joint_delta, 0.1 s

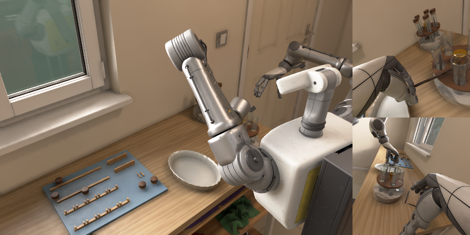R joints 60 85 -49 93 142 -76 -45, 561 -365 1025, -25 28 -93, 35 92 18, 104, tips 9 -10 133, 25 112 135, 6 113 135, -11 113 131. L joints 132 33 -127 144 49 -57 159, 468 -5 970, 1 -12 -99, -99 -12 0, 0, tips 18 -42 123, 20 -59 124, 7 -48 69, -11 -45 62. Torso joints 664. Base. Camera -424 741 1799, 73 -42 -54, -50 -86 -1

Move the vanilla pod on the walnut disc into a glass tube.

R501499500500499499502500t500500500i500500500m500500500r500500500 L623446348503399650620501t500496498i500505498m500500500r500500500 T499 B500500500
